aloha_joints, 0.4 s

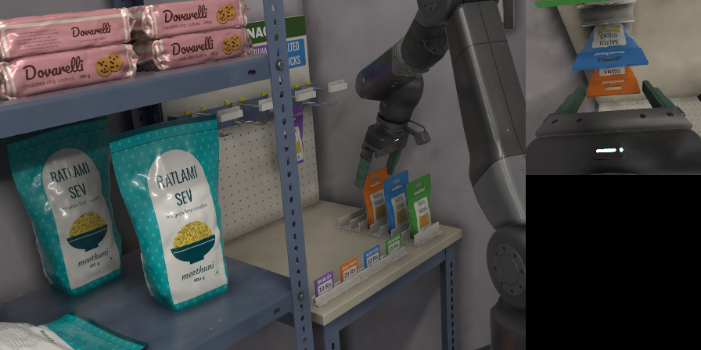R joints 8 35 77 14 50 -36, 641 -101 131, 35 13 -93, -36 93 0, 106. Torso joints 332. Base. Camera -539 658 547, 89 -36 -27, -40 -91 -10
[0.133, 0.608, 1.343, 0.238, 0.866, -0.622, 0.96, 0.332, 0.000, 0.000, 0.000]

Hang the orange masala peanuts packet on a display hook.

[0.131, 0.607, 1.345, 0.234, 0.864, -0.610, 0.74, 0.332, 0.000, 0.000, 0.000]
